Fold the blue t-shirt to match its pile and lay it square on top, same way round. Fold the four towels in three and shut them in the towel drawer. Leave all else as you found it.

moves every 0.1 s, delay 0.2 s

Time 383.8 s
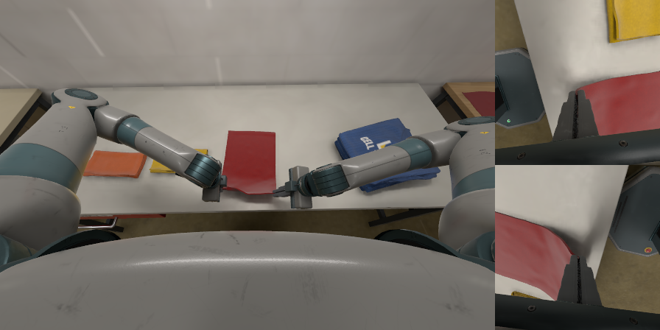C562 R528664304462591516500517402003e634582309 L473666308500598517500483598003e396582326 E500562

R500499500 L500499500
R500498501499500500500 L500498501499500500500
R500497503497500500500 L500497503497500500500e499489503
R500496506495500500500 L500497505495500500500
R500495508494500500500 L500496507494500500500
R501493512492500500500 L500495510492500500500
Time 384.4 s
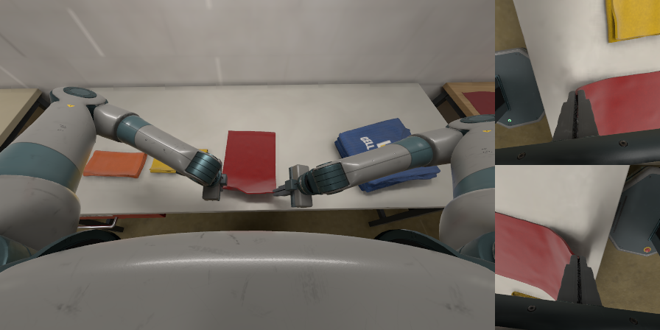C562 R528664305462592514500516401003e634581310 L473666309500599516500484599003e396581327 E500562

R500492514491500500500 L500494512490500500500
R501491517489500500500 L500494514489500500500
R500492520487500500500 L501493517488500500500
R501492523486500500500 L500494519487500500500
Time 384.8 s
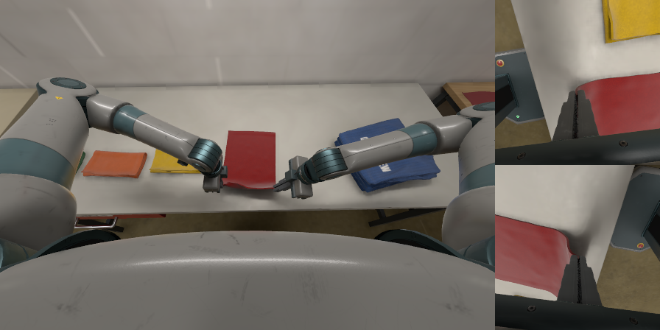C562 R529662309463593506500507400003e634575313 L473665313500600506500494600003e395575327 E500562

R501493525486500500500e489469517 L501494521486500500500
R501494526486500500500e487472517 L501495521486500500500
R501495526486500500500e486478516 L501495521486500500500
R501496526487500500500e486486514 L501496522487500500500
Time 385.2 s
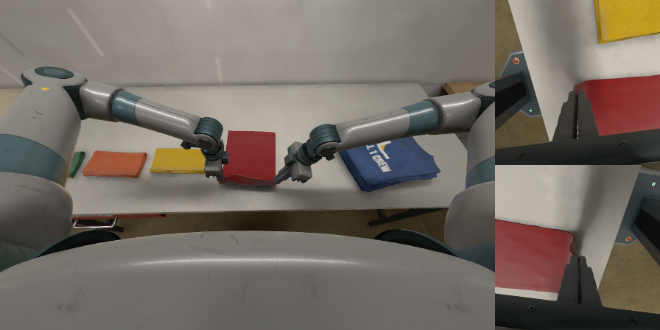C562 R529660317463593491501491400003e632564317 L473663319500600491500509600003e393569328 E500562

R501497526487501500500 L501497522487499500500
R501499527487501500500 L501499523487499500500
R501502528487500500500 L502501523488500500500
R501505528488500501500 L502504523488500500500
